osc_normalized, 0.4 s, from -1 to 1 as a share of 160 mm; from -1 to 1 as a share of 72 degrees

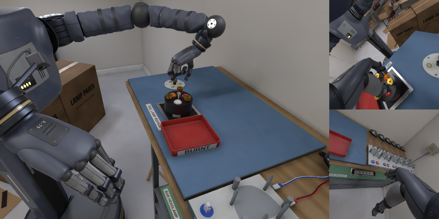R 430 -262 208, 0 0 -100, 100 0 0, 96, tips 15 -12 123, 21 106 124, 4 106 125, -13 107 122, -28 104 102. L 539 267 146, 1 -1 -100, 96 29 0, 30, tips 15 -24 124, 24 -69 125, 6 -69 125, -10 -40 66, -22 -39 60. Base. Camera 595 -430 497, -14 79 -59, 98 18 1

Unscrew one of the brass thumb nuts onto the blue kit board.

[0.000, 0.000, 0.000, 0.000, 0.000, 0.000, -1.00, 0.000, 0.000, 0.000, 0.000, 0.000, 0.000, 0.000, 0.000, 0.000, 0.000, 0.000, 0.000, 0.000, 0.000, 0.000, 0.007, -0.045, -0.067, 0.001, -0.002, -0.300, 0.38, 0.000, 0.000, 0.000, 0.000, 0.000, 0.000, 0.000, 0.000, 0.000, 0.000, 0.000, 0.000, 0.000, 0.000, 0.000, 0.000, 0.000, 0.000]
